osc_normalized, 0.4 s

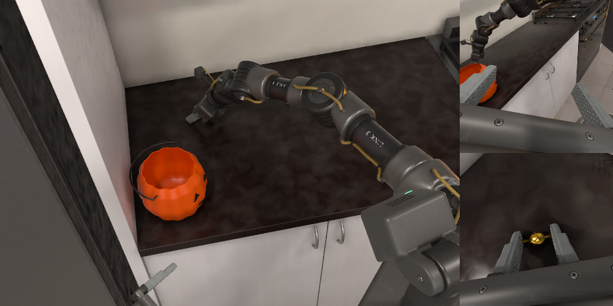R 828 -432 17, 65 9 -75, 13 -99 0, 40. L 392 106 271, -4 -96 -29, -89 16 -42, 110. Camera 52 378 1160, 40 -50 -77, -82 -57 -7

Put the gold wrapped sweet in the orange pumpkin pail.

[-0.004, 0.011, 0.249, -0.108, 0.015, 0.158, 0.34, 0.000, 0.000, 0.000, 0.000, 0.000, 0.000, -1.00]
